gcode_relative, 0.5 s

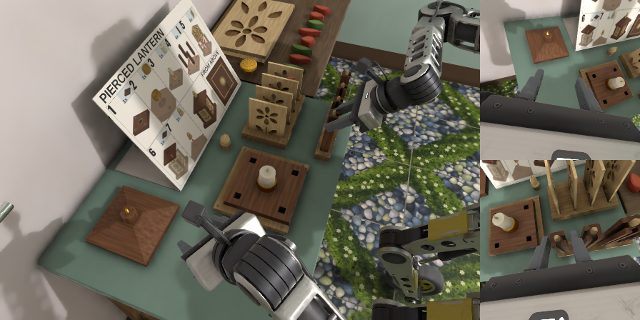R 434 -148 128, 68 -3 -73, -5 -100 0, 36. L 600 249 207, 62 -37 -70, -51 -86 0, 58. Base. Camera 451 463 746, 20 -56 -80, -95 -31 -2

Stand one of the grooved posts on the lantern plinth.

T1 G91 G1 X0.0 Y0.0 Z-0.5
T2 G91 G1 X1.2 Y7.8 Z2.3 A-0.1 B0.0 C-0.2 S57.8
